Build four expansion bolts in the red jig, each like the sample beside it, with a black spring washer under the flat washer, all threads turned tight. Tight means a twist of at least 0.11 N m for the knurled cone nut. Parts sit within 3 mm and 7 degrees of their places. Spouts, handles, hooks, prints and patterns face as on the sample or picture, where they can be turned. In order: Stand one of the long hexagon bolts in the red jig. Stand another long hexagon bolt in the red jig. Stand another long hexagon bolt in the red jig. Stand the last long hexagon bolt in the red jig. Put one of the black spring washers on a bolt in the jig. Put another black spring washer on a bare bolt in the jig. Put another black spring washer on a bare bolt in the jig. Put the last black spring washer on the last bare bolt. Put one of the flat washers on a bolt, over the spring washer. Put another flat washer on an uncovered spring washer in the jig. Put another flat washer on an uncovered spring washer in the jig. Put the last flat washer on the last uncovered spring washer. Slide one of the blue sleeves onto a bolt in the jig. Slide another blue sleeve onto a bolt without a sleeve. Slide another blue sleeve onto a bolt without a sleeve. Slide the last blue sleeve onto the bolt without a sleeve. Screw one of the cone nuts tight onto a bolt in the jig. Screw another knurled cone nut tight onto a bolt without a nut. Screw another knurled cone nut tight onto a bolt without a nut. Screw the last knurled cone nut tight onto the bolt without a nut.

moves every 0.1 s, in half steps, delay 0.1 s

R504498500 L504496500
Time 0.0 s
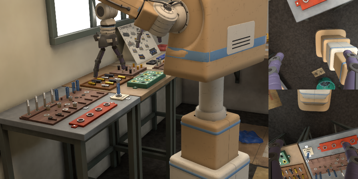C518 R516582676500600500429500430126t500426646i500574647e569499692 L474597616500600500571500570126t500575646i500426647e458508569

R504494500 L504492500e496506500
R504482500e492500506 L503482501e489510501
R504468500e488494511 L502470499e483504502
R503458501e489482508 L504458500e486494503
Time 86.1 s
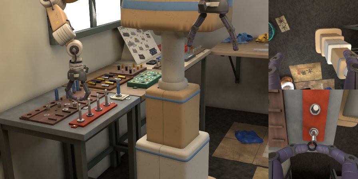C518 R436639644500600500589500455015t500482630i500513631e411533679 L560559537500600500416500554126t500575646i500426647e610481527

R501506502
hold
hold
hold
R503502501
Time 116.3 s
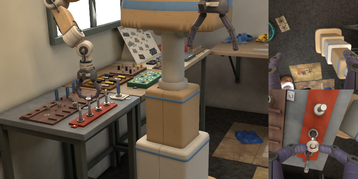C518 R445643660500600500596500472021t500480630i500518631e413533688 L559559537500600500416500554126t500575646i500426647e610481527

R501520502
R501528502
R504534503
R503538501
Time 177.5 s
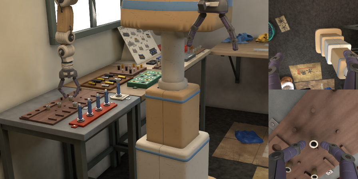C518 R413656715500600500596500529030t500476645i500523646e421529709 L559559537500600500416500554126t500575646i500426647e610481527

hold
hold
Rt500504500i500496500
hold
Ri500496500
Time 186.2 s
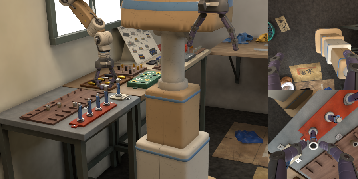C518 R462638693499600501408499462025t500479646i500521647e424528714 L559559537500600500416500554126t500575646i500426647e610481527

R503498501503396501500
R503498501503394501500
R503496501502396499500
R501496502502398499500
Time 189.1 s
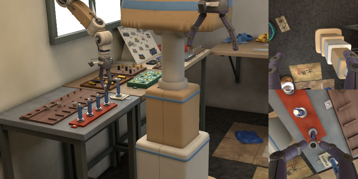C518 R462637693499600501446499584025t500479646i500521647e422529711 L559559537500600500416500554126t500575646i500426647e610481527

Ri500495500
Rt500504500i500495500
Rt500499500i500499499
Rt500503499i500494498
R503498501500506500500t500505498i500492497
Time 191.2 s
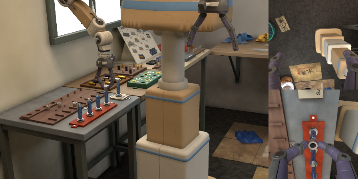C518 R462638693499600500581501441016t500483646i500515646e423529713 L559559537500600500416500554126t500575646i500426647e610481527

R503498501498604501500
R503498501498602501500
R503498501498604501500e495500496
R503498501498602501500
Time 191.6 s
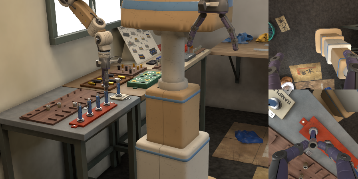C518 R462638693498600500514501401016t500483646i500515646e424529714 L559559537500600500416500554126t500575646i500426647e610481527

R500498500498604501500
R501498502498604501500
R504498503497604499500
R504498503497606499500
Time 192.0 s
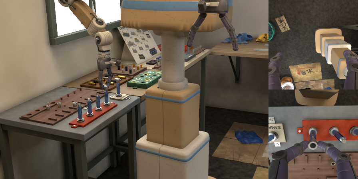C518 R462638693498600500440499420016t500483646i500515646e424529713 L559559537500600500416500554126t500575646i500426647e610481527

R501498502498602501500
R501498502498604501500
R503498501498604501500
R503498501498606501500
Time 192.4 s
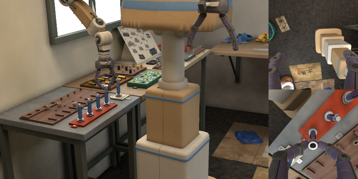C518 R462638694499600500401499485016t500483646i500515646e424528714 L559559537500600500416500554126t500575646i500426647e610481527

R502498499498604501500
R503498501498596501500
R503498501500560500500
R503496501500522500500
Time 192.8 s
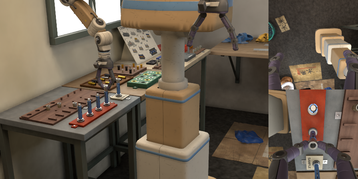C518 R462638693498600501416498554016t500483646i500515646e425528715 L559559537500600500416500554126t500575646i500426647e610481527

hold
R501498502
Rt500504499i500495498
Rt500501500i500498500
Rt500499500i500501500
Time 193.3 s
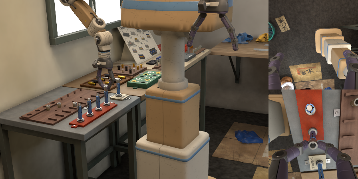C518 R462638693499600501418498558017t500482646i500516647e425528715 L559559537500600500416500554126t500575646i500426647e610481527

Rt500497500i500503500
Rt500496500i500503500
hold
Rt500499500i500503500
hold
R503498501500492500500
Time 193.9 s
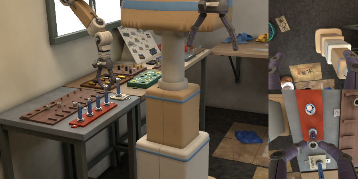C518 R462638693498600501418498558024t500479646i500519647e425528715 L559559537500600500416500554126t500575646i500426647e610481527

R503498501500456500500
R503498501500418500500
R503498501502400499500
R501498502502398499500
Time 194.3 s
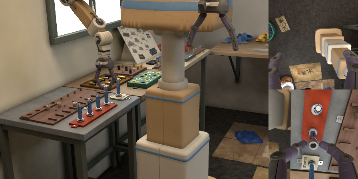C518 R462638693498600500404499528025t500479646i500521647e425528715 L559559537500600500416500554126t500575646i500426647e610481527

R501496502502394499500
R503498501502396499500e494502492
R503498501502396499500
R503498501500396500500
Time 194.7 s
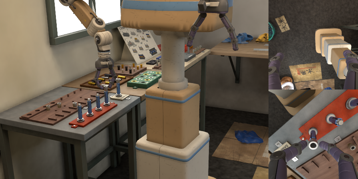C518 R462638693499600501412499453025t500479646i500521647e424528714 L559559537500600500416500554126t500575646i500426647e610481527

R503498501500396500500
R503498501502396499500
R501498502503396501500
R501498502501394502500
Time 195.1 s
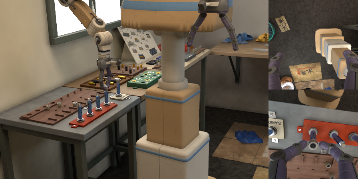C518 R462638693499600500470500404025t500479646i500521647e424529713 L559559537500600500416500554126t500575646i500426647e610481527

R503498501502396499500
R503498501502396499500
R503496501502396499500
R503496501502394499500
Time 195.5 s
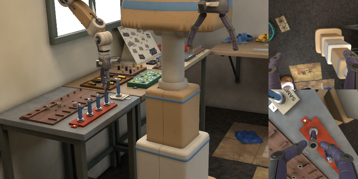C518 R462638693499600501547501411025t500479646i500521647e424529713 L559559537500600500416500554126t500575646i500426647e610481527

R503498501502396499500
R501498502500396500500e495502491
R501498502500396500500
R503498501503396501500
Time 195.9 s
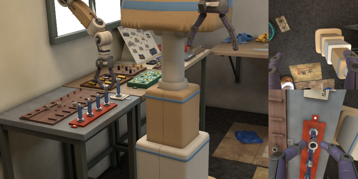C518 R462638693499600500596501471025t500479646i500521647e423529712 L559559537500600500416500554126t500575646i500426647e610481527

R503498501503398501500
R503498501502398499500
R501498502502396499500
R501498502500394500500
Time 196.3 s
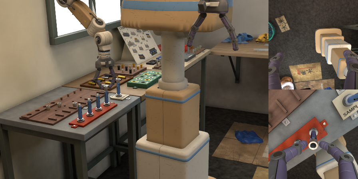C518 R462638693499600501588501547025t500479646i500521647e423529711 L559559537500600500416500554126t500575646i500426647e610481527

R503498501500396500500
R503498501502396499500
R503498501502396499500
R501498502502396499500
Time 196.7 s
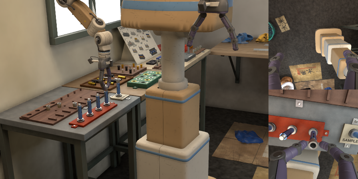C518 R462638693499600501529500596025t500479646i500521647e422529711 L559559537500600500416500554126t500575646i500426647e610481527

R503498501500396500500
R503498501500404500500
R503498501500440500500
hold
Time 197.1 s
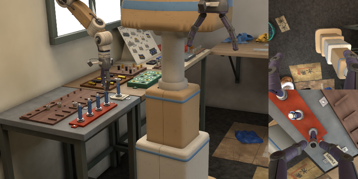C518 R462638693499600500455499589025t500479646i500521647e422529711 L559559537500600500416500554126t500575646i500426647e610481527

hold
hold
Rt500505500i500495500
hold
Rt500505500i500495500
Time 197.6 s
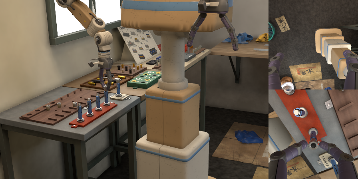C518 R462638693499600500446499584023t500480646i500520647e422529711 L559559537500600500416500554126t500575646i500426647e610481527

Rt500505500i500495500
Rt500502499i500496498
Rt500505498i500491497
R501498502500522500500i500491496
R501498502500564500500t500506498i500491497
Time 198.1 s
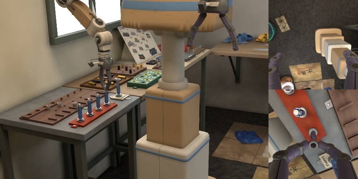C518 R462638693499600500448499586016t500484646i500516647e422529711 L559559537500600500416500554126t500575646i500426647e610481527

R503496501498594501500
R503496501499604503500
R503498501498604501500e498502496
R503498501498604501500
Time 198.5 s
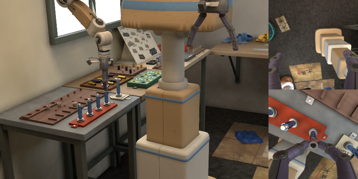C518 R462638693498600501514500599015t500484646i500516646e423529711 L559559537500600500416500554126t500575646i500426647e610481527

R500498500498606501500
R503498501498604501500
R503496501498604501500
R503496501498604501500
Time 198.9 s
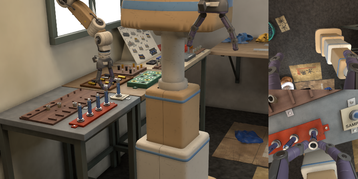C518 R462638693498600500580501560015t500484646i500516646e423529711 L559559537500600500416500554126t500575646i500426647e610481527

R501498502498604501500
R501498502498604501500
R503498501497606499500
R503498501497604499500
